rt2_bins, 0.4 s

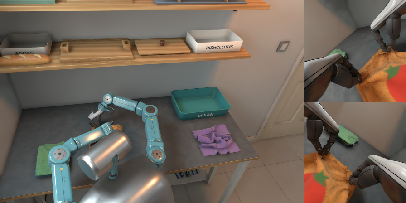R 657 -211 833, -15 9 -98, 51 86 0, 0, tips 14 39 125, 21 44 124, 3 48 126. L 550 -124 833, 11 -13 -99, -77 -64 0, 0, tips 16 -38 125, 21 -49 125, 5 -48 126. Base. Camera -288 316 1950, 51 -57 -64, -71 -70 7

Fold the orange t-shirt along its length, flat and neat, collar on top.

0 128 125 151 128 128 128 254 128 128 128 128 128 128 128 128 128 128 125 151 128 128 128 255 128 128 128 128 128 128 128 128 128 128 128 128
